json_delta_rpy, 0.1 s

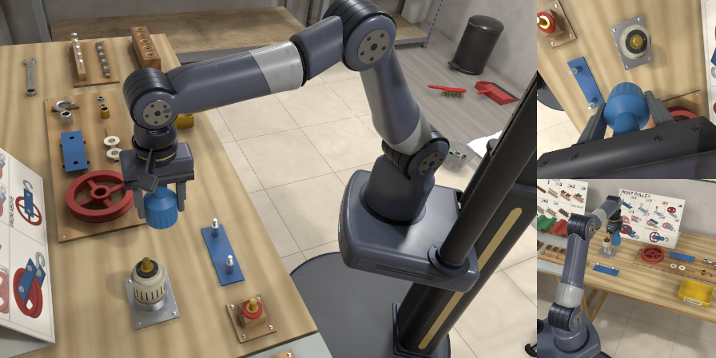R 522 319 956, 0 0 -100, 86 51 0, 57. Base. Camera 292 831 1543, 7 -74 -67, -98 -19 10

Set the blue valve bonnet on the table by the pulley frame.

{"arm": {"position": {"x": 1.0, "y": -10.3, "z": -11.1}, "rotation": {"roll": -0.2, "pitch": -0.1, "yaw": -3.7}, "grip": 0.43}}
